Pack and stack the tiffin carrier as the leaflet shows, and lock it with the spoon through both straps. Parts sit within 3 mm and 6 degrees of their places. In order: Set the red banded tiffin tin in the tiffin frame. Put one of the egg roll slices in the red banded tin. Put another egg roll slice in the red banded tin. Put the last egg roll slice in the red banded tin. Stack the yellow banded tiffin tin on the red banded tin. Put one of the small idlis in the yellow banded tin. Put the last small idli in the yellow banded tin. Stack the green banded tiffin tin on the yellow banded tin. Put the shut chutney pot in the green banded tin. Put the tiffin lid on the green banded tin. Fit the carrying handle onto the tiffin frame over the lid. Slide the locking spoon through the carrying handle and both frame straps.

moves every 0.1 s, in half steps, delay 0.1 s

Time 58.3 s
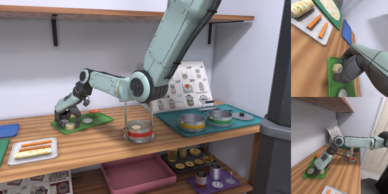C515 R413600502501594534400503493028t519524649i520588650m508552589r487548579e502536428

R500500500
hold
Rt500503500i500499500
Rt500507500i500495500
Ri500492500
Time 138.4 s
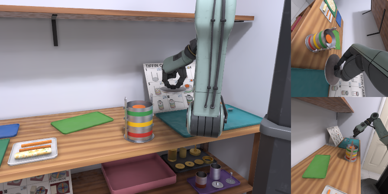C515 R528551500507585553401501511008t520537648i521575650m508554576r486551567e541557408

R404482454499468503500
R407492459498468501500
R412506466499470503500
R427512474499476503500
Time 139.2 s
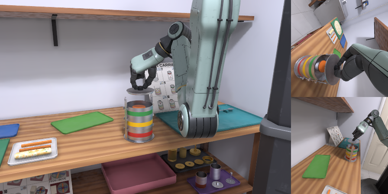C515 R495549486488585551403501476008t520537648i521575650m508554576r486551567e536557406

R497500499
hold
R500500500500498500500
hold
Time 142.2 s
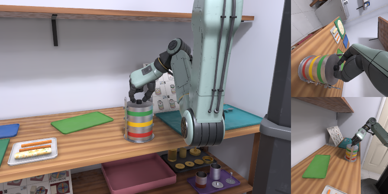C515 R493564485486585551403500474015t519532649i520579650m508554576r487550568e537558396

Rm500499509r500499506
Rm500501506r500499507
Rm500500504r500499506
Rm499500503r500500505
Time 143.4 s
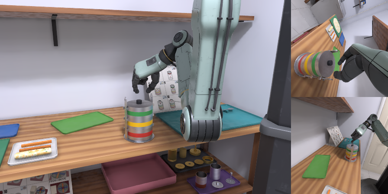C515 R497555489485583553402496478015t520532649i520580650m508552589r487549579e538558402

R577492568509528516500
R576506571507530515500
R575520571504532514500
R572532570501534513500
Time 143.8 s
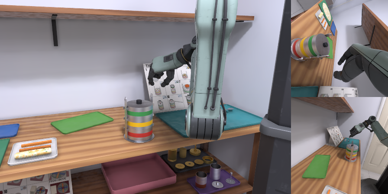C515 R516551506486577562401483499015t520532649i520580650m508552589r487549579e541557405

R571540569500534513500
R568544568499534512500
R567544569497536508500
R566540571495536504500
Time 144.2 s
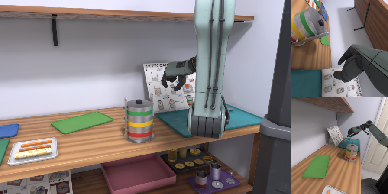C515 R532559522494576564407473524015t520532649i520580650m508552589r487549579e543557407

R566536573496536502500
R567536575493536499500
R567532575492534497500
R569530574491534495500
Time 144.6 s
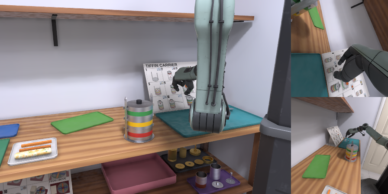C515 R548567538509580560417472549015t520532649i520580650m508552589r487549579e546555414

R569528574489534494500
R570526576486534493500
R572524575483534492500
R575524571483532492500
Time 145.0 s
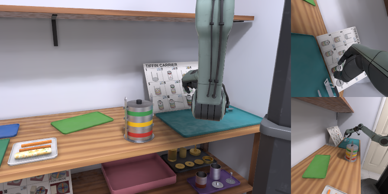C515 R565574554525584548432480570015t520532649i520580650m508552589r487549579e550550428

R575522569484532494500
R576522564484530494500
R572520557487528495500
R560516545489524496500
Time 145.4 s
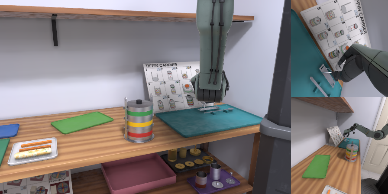C515 R583579568537588529450493586015t520532649i520580650m508552589r487549579e555540446

R541510532492516497500
R522506519497508497500
R510504508499504498500
R503502503499502498500
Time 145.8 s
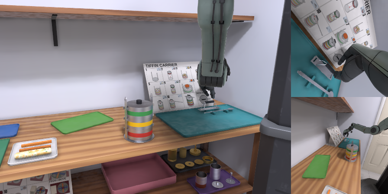C515 R593582575541589518462499592015t520532649i520580650m508552589r487549579e559531457

hold
hold
hold
hold
R493512490502500495500
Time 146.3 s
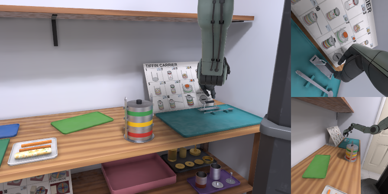C515 R594582576542589517463500593015t520532649i520580650m508552589r487549579e559530458

R488522483505500491500
R490528487504500494500
R495528494
R499524498
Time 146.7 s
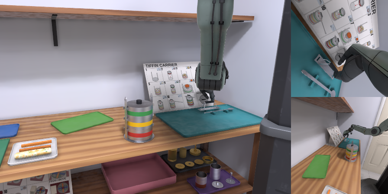C515 R593586574546587519463499593015t520532649i520580650m508552589r487549579e557534454

R502520499
R500510500
hold
hold
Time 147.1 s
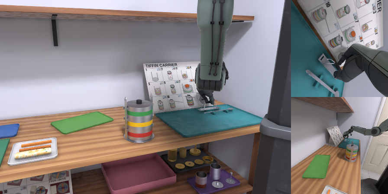C515 R593591573546587519463500593015t520532649i520580650m508552589r487549579e557534454

hold
Rt500502500i501497500
Rt500505500i501494500
Ri501494500
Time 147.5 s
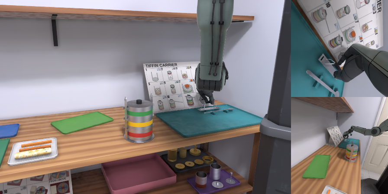C515 R592591573546587519463499593014t520532649i520580650m508552589r487549579e557534454

Rt500505500i501494500
Rt500504500i501494500
Rt499504500i500494500
Rt500504500
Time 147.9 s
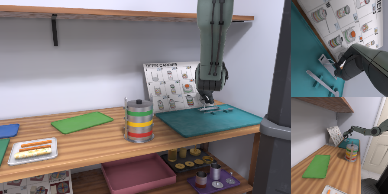C515 R592591573546587519463499593004t520539649i522571651m508552589r487549579e557534454

Rt500501500
Rt501506498i501493497m500500499r500500499
Rt501512496i502487495m500500496r500500496
Rt502516495i503485494
Rm500500496r500500496
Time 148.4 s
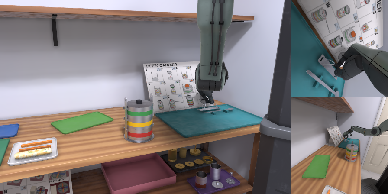C515 R592591573546587519463500593001t520540649i522568650m508552588r487549578e557534454

Rm500500496r500500497
Ri502486495m500500496r500500497
Rm500500496r500501497
R500498500
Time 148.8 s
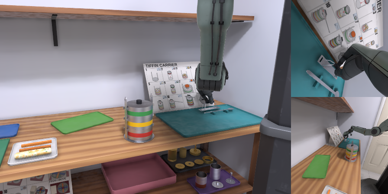C515 R592591573546587519463499593001t519540648i522568650m508552583r487549574e557534454

R499486498m500500496r500501497
R494472496
R474466481500498500500m500500497r500501497
R451464465m500501498
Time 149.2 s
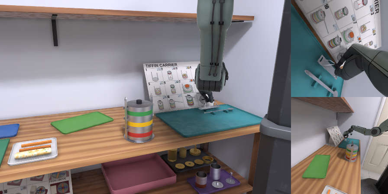C515 R592588573546587519463499593001t519541648i522568650m508553578r487550570e556535453

R434460453499498498500
R424456445499496498500m500501498r500501499
R422456439500496500500
R425454437
